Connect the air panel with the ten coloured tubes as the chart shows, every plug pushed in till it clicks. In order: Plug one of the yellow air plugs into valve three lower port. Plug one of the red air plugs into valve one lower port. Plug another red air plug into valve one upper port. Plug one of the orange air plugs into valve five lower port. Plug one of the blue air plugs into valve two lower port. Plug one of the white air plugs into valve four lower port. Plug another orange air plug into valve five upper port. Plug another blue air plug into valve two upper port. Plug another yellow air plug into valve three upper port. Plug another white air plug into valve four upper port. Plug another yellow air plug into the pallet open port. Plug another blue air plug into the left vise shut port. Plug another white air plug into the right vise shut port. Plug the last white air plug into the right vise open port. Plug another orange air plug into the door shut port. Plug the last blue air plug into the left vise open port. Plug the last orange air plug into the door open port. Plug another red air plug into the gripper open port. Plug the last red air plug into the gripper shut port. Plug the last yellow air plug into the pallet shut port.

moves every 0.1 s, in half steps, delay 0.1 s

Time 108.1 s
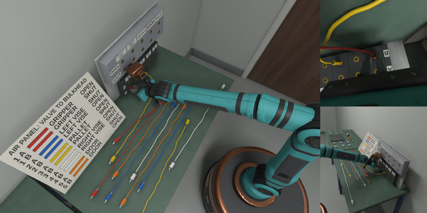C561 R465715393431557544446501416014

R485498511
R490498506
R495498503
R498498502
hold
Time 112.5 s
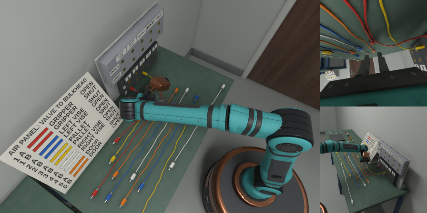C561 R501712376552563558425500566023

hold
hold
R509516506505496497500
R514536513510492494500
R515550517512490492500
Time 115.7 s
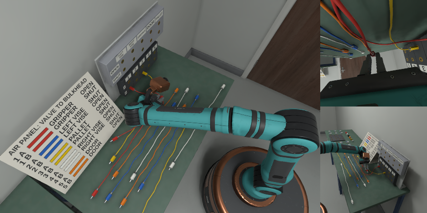C561 R501712379542556572413501550014

R474472509497438503500
R472476508497432503500
R469478510498430502500
R469476510498428502500
R469478510500428502500
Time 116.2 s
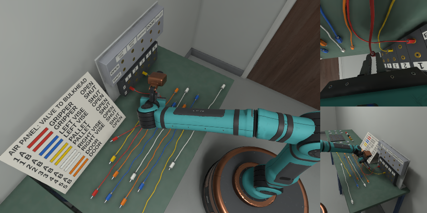C561 R494707381501558581400501501013

R467478509500428502500
R465478509500428502500
R465478511500430502500
R465480511499432504500
R463484512501434504500
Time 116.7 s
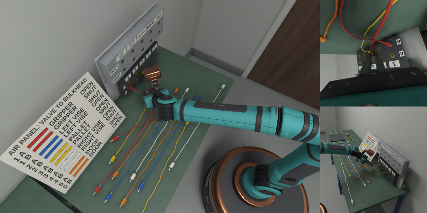C561 R486703383459558570414501448013

R458486515501440504500
R455488519503450505500
R452492524503462505500
R453496527501474504500
R462500525
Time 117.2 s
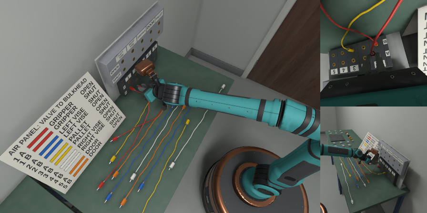C561 R475701387435556551439501421013

R472502516500494502500
R486500509
R495496503
R502496500
hold
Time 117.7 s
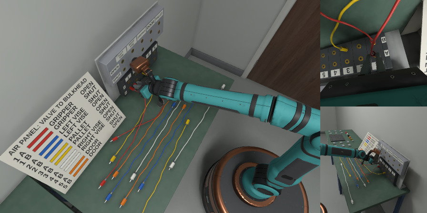C561 R471702390433556549441500419013

hold
R491498504500492500500
R481498510500488500500
R479498514500490502500
R483496511
R490494506502498502500
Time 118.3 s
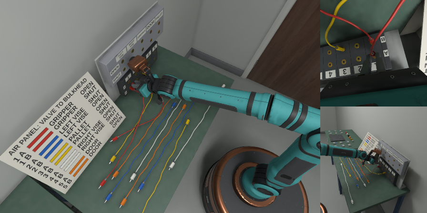C561 R468702392431556545445500416013

R490494506503500505500
hold
hold
hold
R500500500
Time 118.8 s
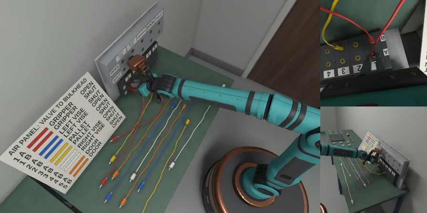C561 R468701392430555546445500416013

R509498496500500500500
R510500492502498502500
R508498491503498505500
R503496495
R498498500
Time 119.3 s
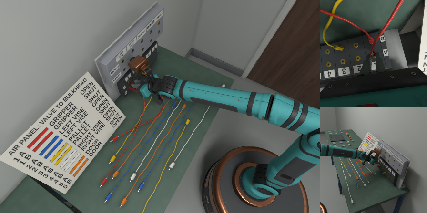C561 R468702391429553546446500416013

R493498505
R490498506
R490498506
R490496508
hold
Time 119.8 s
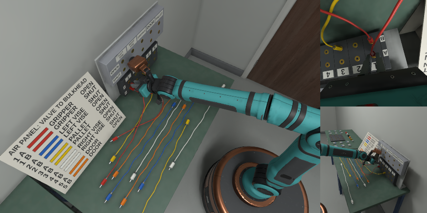C561 R467702391429554546446500416013

hold
hold
R500498500502500502500
R509498496
R511496494505502507500
R511494496508502512500
